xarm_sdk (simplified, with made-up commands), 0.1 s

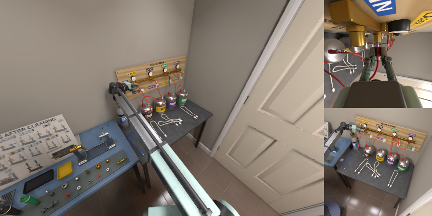R 941 342 424, 78 -55 -30, 18 -25 95, 14. Head -4 38. Camera 41 164 865, 78 -5 -62, -6 -100 0
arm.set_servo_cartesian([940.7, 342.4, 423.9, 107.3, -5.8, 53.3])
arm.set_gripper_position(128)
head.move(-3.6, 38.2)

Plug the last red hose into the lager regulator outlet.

arm.set_servo_cartesian([946.8, 346.9, 423.9, 107.1, -5.9, 53.6])
arm.set_gripper_position(4)
head.move(-3.8, 38.3)
